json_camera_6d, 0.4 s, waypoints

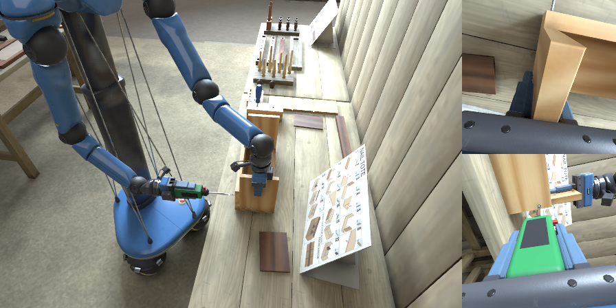R -147 144 1161, 99 8 -11, -2 -72 -69, 46. L 100 134 1106, 0 72 69, 12 -69 71, 20. Base. Camera 993, -1 -72 -69
{"right": {"position": [-0.147, 0.144, 1.161], "rotation": [0.131, -0.687, 0.715, -0.017, -0.723, -0.691], "gripper": 0.046}, "left": {"position": [0.100, 0.134, 1.106], "rotation": [-0.993, -0.084, 0.089, 0.122, -0.690, 0.714], "gripper": 0.020}, "base": [0.000, 0.000, 0.000]}

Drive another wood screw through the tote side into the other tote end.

{"right": {"position": [-0.131, 0.144, 1.157], "rotation": [0.121, -0.691, 0.713, -0.012, -0.719, -0.695], "gripper": 0.036}, "left": {"position": [0.094, 0.141, 1.114], "rotation": [-0.992, -0.086, 0.092, 0.126, -0.689, 0.714], "gripper": 0.000}, "base": [0.000, 0.000, 0.000]}
